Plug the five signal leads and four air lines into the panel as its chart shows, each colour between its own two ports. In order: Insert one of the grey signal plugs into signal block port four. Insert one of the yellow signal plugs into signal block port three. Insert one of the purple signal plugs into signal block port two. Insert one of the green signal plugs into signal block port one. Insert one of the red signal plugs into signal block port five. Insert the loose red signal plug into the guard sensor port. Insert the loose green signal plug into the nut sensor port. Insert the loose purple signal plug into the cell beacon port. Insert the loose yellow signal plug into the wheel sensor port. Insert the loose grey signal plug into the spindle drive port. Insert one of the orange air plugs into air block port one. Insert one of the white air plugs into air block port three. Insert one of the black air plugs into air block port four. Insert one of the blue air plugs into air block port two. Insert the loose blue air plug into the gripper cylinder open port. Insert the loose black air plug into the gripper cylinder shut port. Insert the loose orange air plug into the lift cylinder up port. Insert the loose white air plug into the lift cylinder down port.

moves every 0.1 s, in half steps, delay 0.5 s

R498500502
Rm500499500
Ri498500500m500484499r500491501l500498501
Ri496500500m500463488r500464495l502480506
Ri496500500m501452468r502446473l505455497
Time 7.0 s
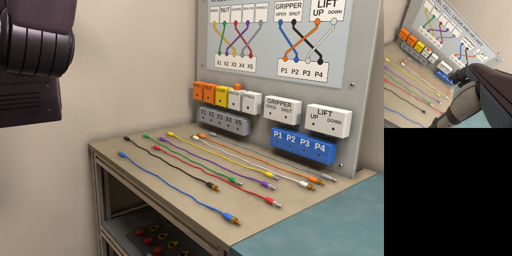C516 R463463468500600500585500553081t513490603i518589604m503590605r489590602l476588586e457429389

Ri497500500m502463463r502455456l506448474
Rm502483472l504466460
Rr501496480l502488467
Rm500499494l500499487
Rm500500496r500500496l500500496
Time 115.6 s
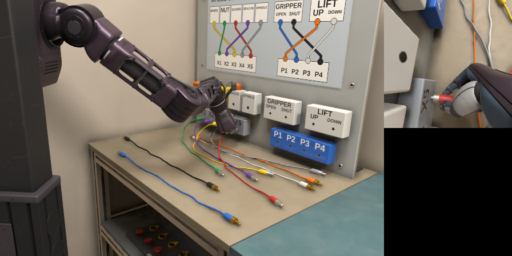C516 R542587550531560574531567432001t509530604i513550606m505538553r491536547l482535543e494546474

hold
Rt509527487
R503496508
R506496511
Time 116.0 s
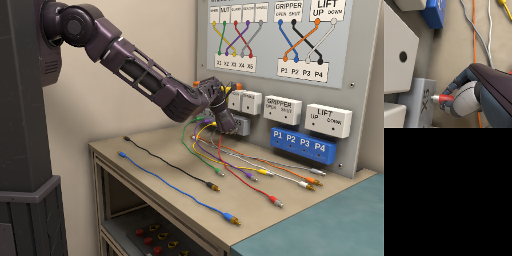C516 R542587551531560574531567432001t509530604i513550606m505538553r491536547l482535543e494546474

R509494515502500500500
R511494516
R513494518
Rt506528487i507468483
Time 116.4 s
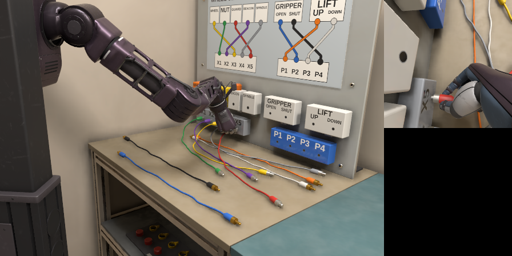C516 R542587551531560574531567432001t509530604i513550606m505538553r491536547l482535543e494546474

hold
hold
hold
hold
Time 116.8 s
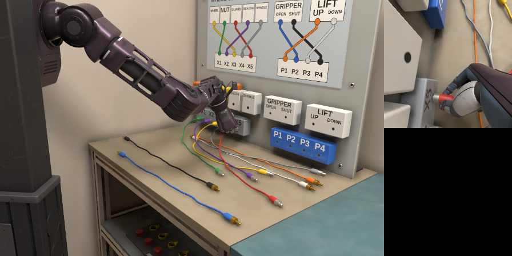C516 R543586551530561574530567432001t509530604i513550606m505538553r491536547l482535543e494545475

hold
hold
R501498506
R498502502
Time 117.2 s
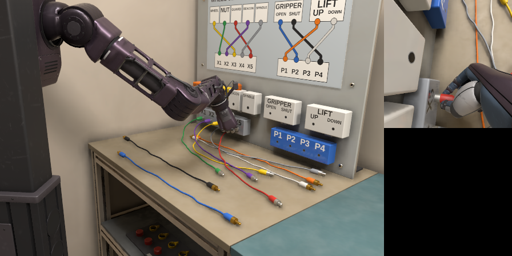C516 R543586552530561574530567432001t508531603i513551607m505538553r491536547l482535543e494545476

R495504497
R493504495
R493504495
Rt506527488i506470485
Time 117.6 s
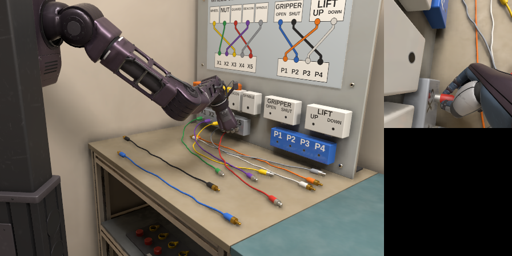C516 R543586552530560574530567432001t508531603i513551607m505538553r491536547l482535543e494545475

Rt506529486i507468483
hold
hold
hold
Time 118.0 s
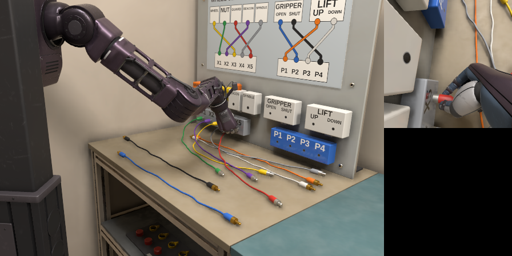C516 R543587551531560574531567433002t510529604i513549606m505538553r491536547l482535543e494546474

R496500499
Rt503516494i503483493
Rt500501500i500499500
Rt500498500i500502500
Rt500496500i499504500
Rt501491499i499510498m500500502r500500501l500500501
Rt502489499i499512498m500497504r501497503l501498503
Rt502494500i500508499m500500504r500499504l500499503
Rt501499500i500502500m500500505r500499503l501498504
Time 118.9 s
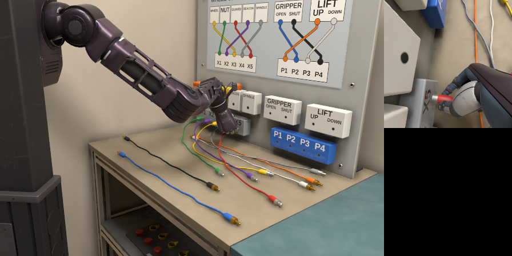C516 R543587551531560574531567433004t510527605i514550607m505538553r491536547l482535543e494546473

Rm500500505r500500505l500499504
Rm500500505
Rr500500504l500500502
hold
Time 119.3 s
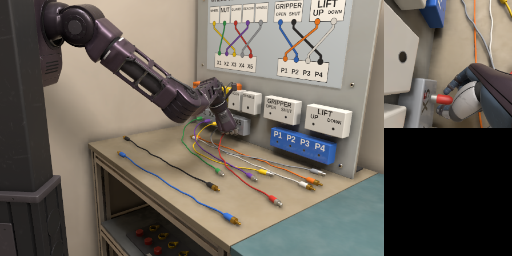C516 R542587551531560574531567433017t512518604i513560605m506536555r492534549l482534544e494546473

R496490489504498499500r500500501l500500501
R490474469509496496500
R489458461513494494500
R493444473517492493500
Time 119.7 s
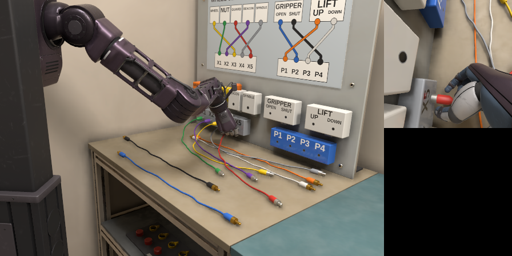C516 R542587551531560574531567433017t512519604i513560605m506536561r492534554l482533549e494546473

R496450489513494496500e510486464
R498472498
R498492500502498500500
hold
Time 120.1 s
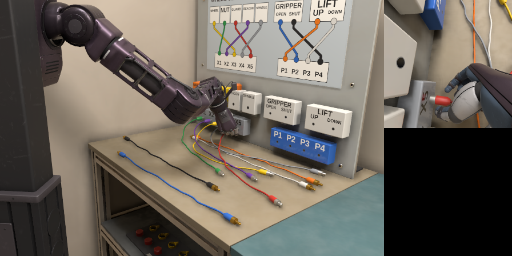C516 R541584547530556577533569436017t512519604i513560605m506537562r492534555l482533550e495545465

hold
B500500499
B499500489
B499501472
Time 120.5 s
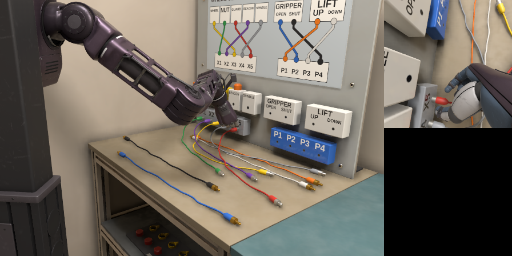C516 R541576545529550582537573442017t512519604i513560605m506537562r492534555l482533550e496544461

B498501456
B497501449
B497501452
B498501464
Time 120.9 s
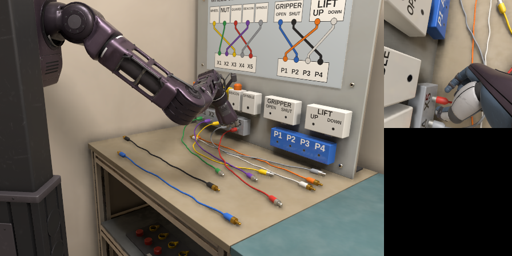C516 R541576544529550582537573443017t512519604i513560605m506537562r492534555l482533550e496544459

B500500483
hold
hold
hold
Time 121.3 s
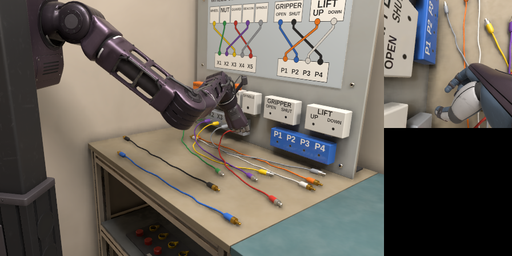C516 R552576523539550577529573438017t512519604i513560605m506537562r492534555l482533550e496544443

hold
R509486492496490499500
R522476484489478496500
R534470474479464494500
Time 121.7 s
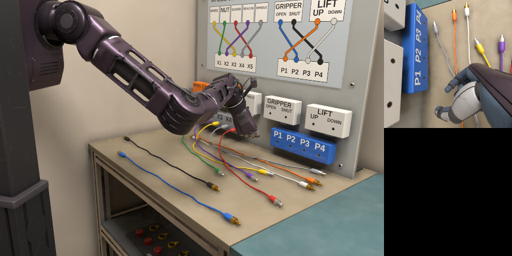C516 R555576515543550576526573437017t512519604i513560605m506537562r492534555l482533550e495544440

R538468465470452493500
R541468458468444491500
R539470455466442492500
R536474451464444490500
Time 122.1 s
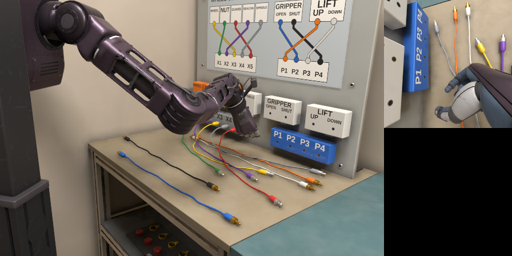C516 R556575514540551576529572437017t512519604i513560605m506537562r492534555l482533550e497541439

R532478452462446491500
R525482449460446491500
R521486447460446493500
R515490445458448493500
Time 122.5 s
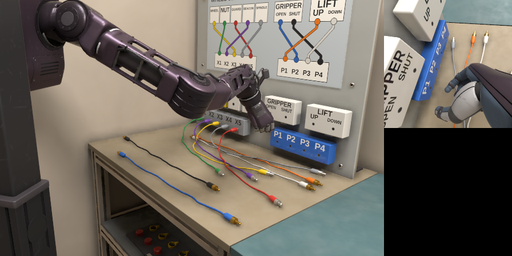C516 R563569507517564575554557438017t512519604i513560605m506537562r492534555l482533550e503529434

R510494443458450491500
R506498442455450490500
R500502441454452490500
R493506440452454490500
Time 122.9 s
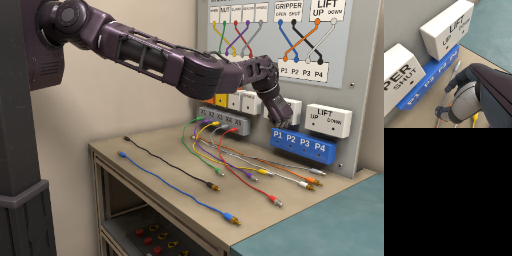C516 R569566496496582558578539451017t512519604i513560605m506537562r492534555l482533550e506520432

R487512439451456488500e492494475
R481518436451456486500e486496466
R474522434449458487500
R468528433447460487500
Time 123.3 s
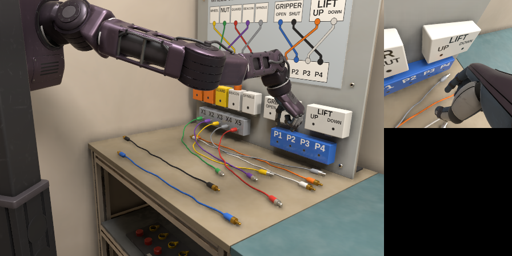C516 R571566483486595528594522473017t512519604i513560605m506537562r492534555l482533550e506516429

R464534433447462485500e472514458
R458540432447464485500e466524457
R451544431448466483500e455538455
R447552432446468481500e446552457
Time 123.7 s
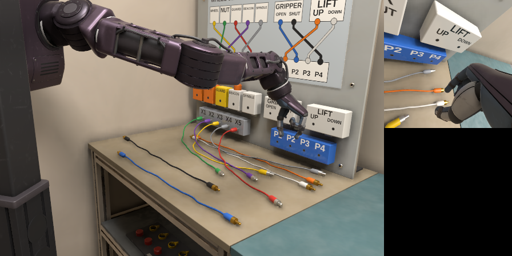C516 R569569469491599490600509498017t512519604i513560605m506537562r492534555l482533550e503516423

R446558434448470481500e438562462
R456556447459476485500e438564472
R467548461474484488500e444558484
R482530481487492494500e464538492
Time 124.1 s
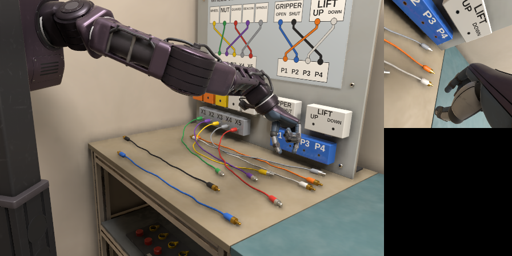C516 R562576454509589454597502523017t512519604i513560605m506537562r492534555l482533550e496520414

hold
hold
hold
R498498500
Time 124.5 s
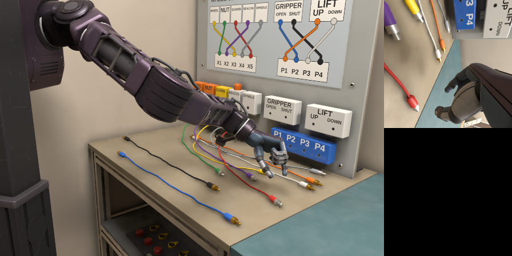C516 R554586441529568433591501540017t512519604i513560605m506537562r492534555l482533550e483533407

R498508500500502500500
R502526502500506500500
R505536503500506500500
R502536502500504500500
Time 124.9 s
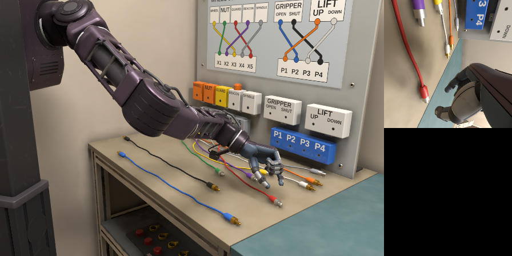C516 R552588439531565431591501542017t512519604i513560605m506537562r492534555l482533550e482535407

R500530498
R499524496
R500518498
hold
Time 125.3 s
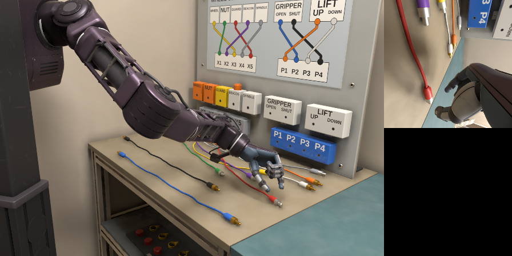C516 R553593439529565430592501540017t512519604i513560605m506537562r492534555l482533550e482537409

hold
hold
Rt501504500i500496500
hold
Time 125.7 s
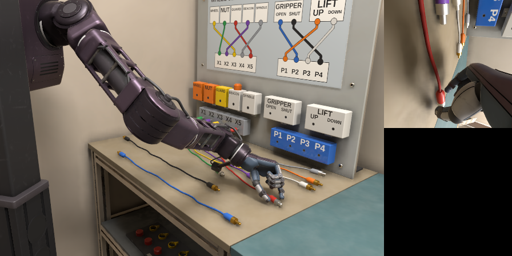C516 R553598438529565430592501539017t512519604i513560605m506537562r492534555l482533550e481540411

Rt500504500i500496500
Rt500504500i500496500
Ri500496500
Rt500503500i500495500
Rt500503500i500495500
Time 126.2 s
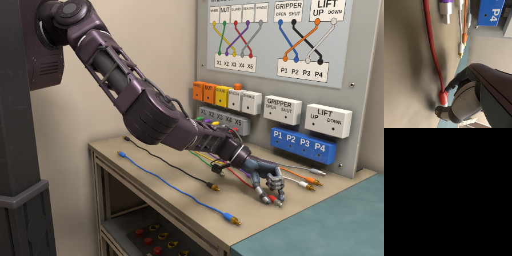C516 R553598438529566430592501539013t513521604i513557605m506537562r492534555l482533550e481540411

Rt500503500i500495500
Rt500504500
Rt500506498i501493497
Rt501514495i502486494m500500497r500500497l501501498
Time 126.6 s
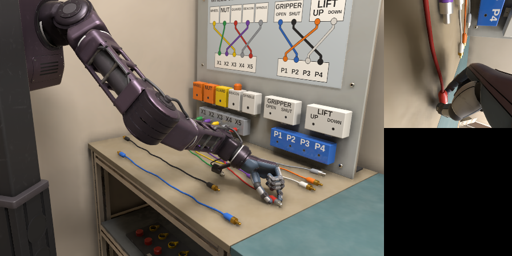C516 R553598438529565430592501539007t513525604i513553605m506537562r492534555l482533550e481540411

Rt502520492i504480491
Ri503482492
Ri503481492m500500497r500500498l500500498
Rr500500498
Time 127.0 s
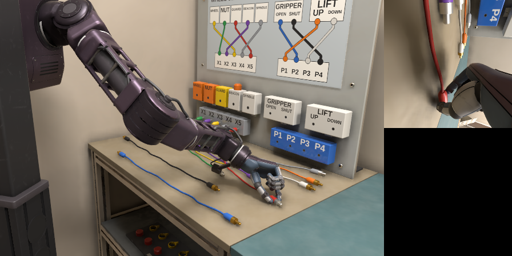C516 R553598438529565430592501539005t513527605i513550606m506537562r492534555l482533550e481540411

Rt505518493m500500497r500500498l500500498
hold
Rt510518493i497483491m500500498r500500498l501501498
hold
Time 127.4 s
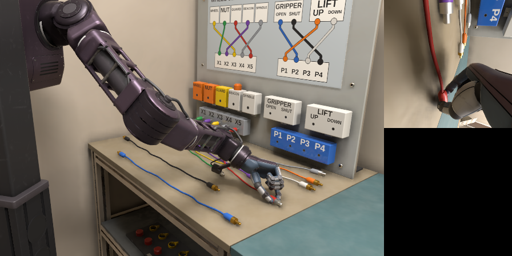C516 R554597438529565430592500539002t511528604i520548605m506537559r492534553l482533548e481540411

Rt511519493m500500498r500500498l500501498
Ri503483493m500500498r500501498
R498496500
R498494502t503516494i502487495
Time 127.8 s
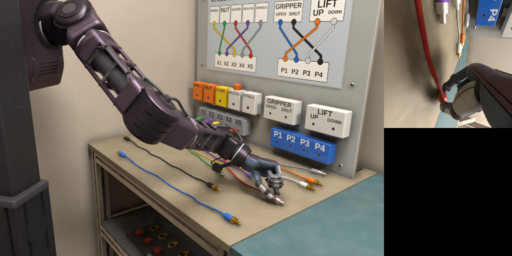C516 R553598439529565430592501539001t508529603i519547605m506537556r492534550l482534545e481540411

Rt500505499i495495498r500499500
Rt500498500i493501499m500500501r500499501
Rt500496500i497502499
Rt500495500i499504500
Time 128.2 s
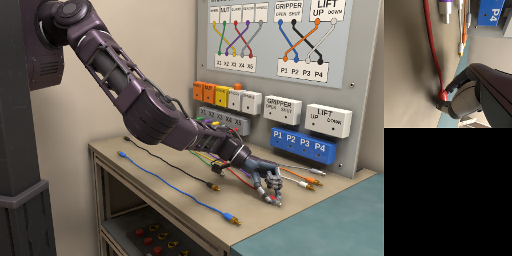C516 R554597438529565430592501539003t516528604i520549605m506537554r492535548l482535544e481540411

Rt499492500i499509500m500501503r500500503l500499503
Rt498494500m500500505
Rt498497500i499505500m500500505r500499503l500499502
R498496502m500500504r500500502l501498503
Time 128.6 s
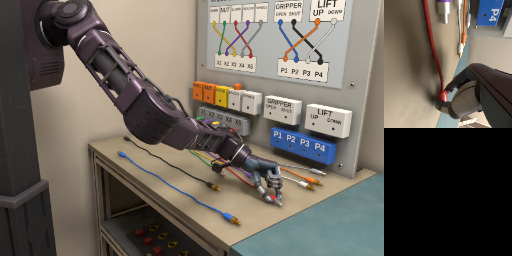C516 R553598438529565430592501539006t515525604i514551605m506537554r492534549l482535544e481540411

R497482505m500499504
R495464509r500500502
R495454509m500500501l500500501
R495456509m500500501r500500502
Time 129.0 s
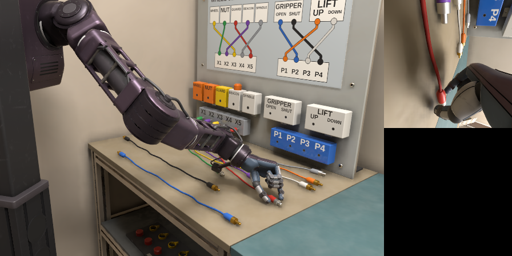C516 R553598438529565430592501539017t514519604i513559605m506537558r492534551l482534546e481540411

R495472507e509486496
R497488505l500501501
hold
hold
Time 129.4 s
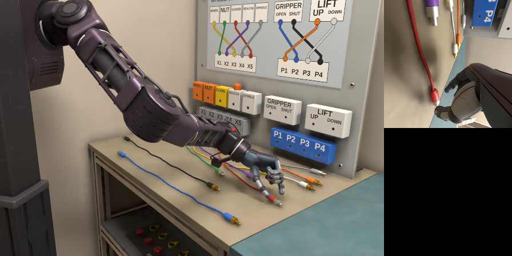C516 R553592439529566430592501539016t513519604i513559605m506536562r492533554l483532549e482537409

hold
hold
hold
hold
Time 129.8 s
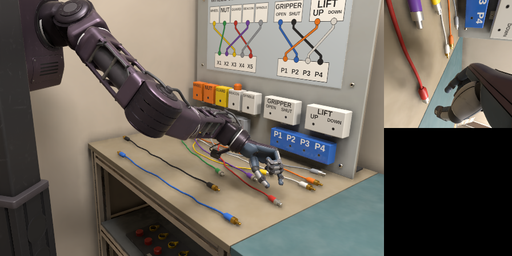C516 R553588440529566430592501539016t513519604i513559605m506536563r492534555l482533550e483536409

hold
hold
hold
hold
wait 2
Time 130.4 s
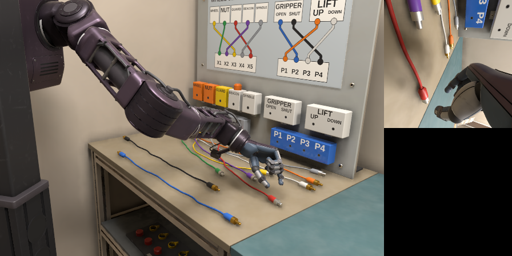C516 R553588440529565430592501539016t513519604i513559605m506536563r492534555l482533550e483536409

hold
hold
hold
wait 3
R498518500500498498500
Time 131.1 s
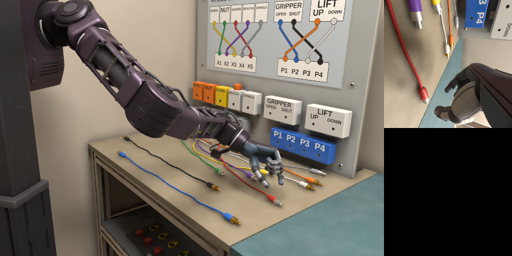C516 R553588440529565430592501539016t513519604i513559605m506536563r492534555l482533550e483536409

R500534498500496498500
R499538496500496498500
R499532496
R499528496
R500522498502498500500
R500512500
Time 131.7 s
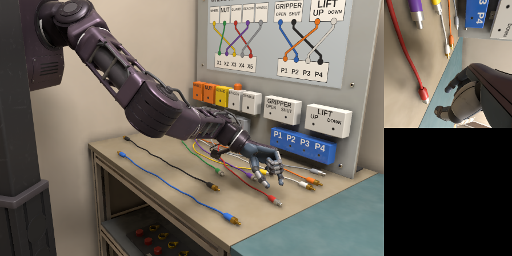C516 R553591440530565430592501540016t513519604i513559605m506536563r492534555l482533550e482537409

hold
hold
R498500500t500505500i500496500
hold
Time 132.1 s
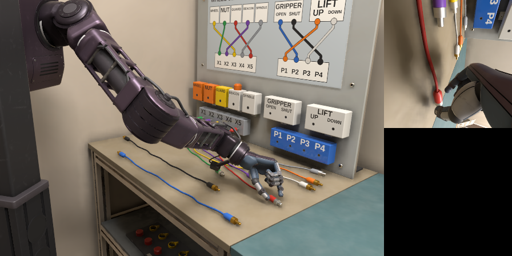C516 R553597439531565431591500541016t513519604i513559605m506536563r492534555l482533550e481540410

hold
Rt500504500i500496500
hold
Rt500503500i500496500
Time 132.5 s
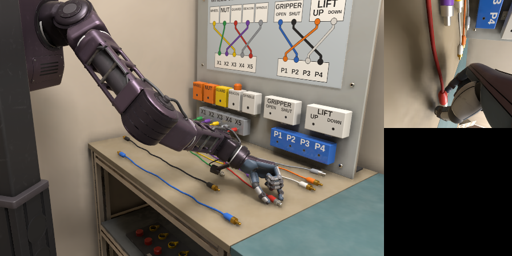C516 R553598439532566431591500542015t513520604i513559605m506536563r492534555l482533550e481540410

Rt499504500i500496500
Ri500496500
Rt500501500i500499500
Rt501507498i501493498m500500499
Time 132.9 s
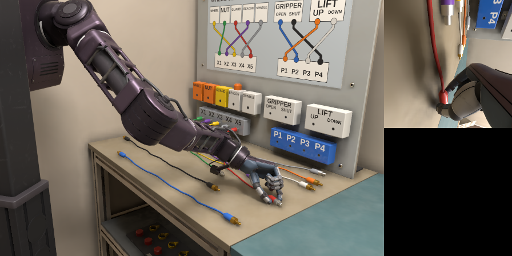C516 R553599439532566431591500542007t513525604i513554605m506536563r492534555l482533550e480540410

Rt502514494i503485494m500500497r500500498l500500498
Rt503520492i504480492
Rm500500497r500500497l501500498
Rm500500497l501500498
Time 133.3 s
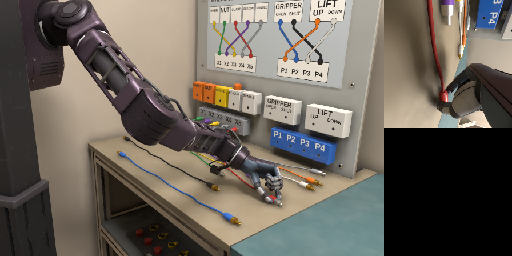C516 R553599439532566431591500542004t512527605i513552606m506536563r492534555l482533550e480540410

Ri497481491r500500498
Rt506519493i496482491m500500497r500500498l500500498
hold
R496508501t510519493m500500497r500500498l500500498
